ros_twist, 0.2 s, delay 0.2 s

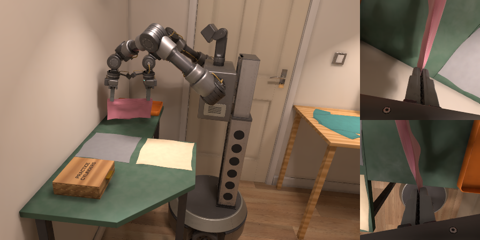R 429 110 164, 0 0 -100, 38 -93 0, 2. L 616 186 164, 9 4 -100, -38 93 0, 2. Base. Camera 100 1462 642, 9 -91 -40, -99 -13 7

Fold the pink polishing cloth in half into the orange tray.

right_twist: {linear: {x: 0.002, y: -0.003, z: 0.002}, angular: {x: 0.00, y: 0.00, z: 0.00}}
right_gripper: {position: 0.002}
left_twist: {linear: {x: 0.000, y: -0.007, z: -0.001}, angular: {x: 0.00, y: 0.00, z: 0.00}}
left_gripper: {position: 0.001}
cmd_vel: {linear: {x: 0.000, y: 0.000}, angular: {z: -0.48}}
